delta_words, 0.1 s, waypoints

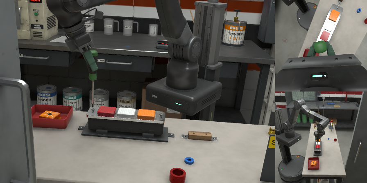R -137 305 1025, 37 92 16, 40 0 -92, 33. Base. Camera 546, 2 36 93, 100 -5 0

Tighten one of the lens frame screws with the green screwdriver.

R down 2 ccw 7 close 10 B500499500
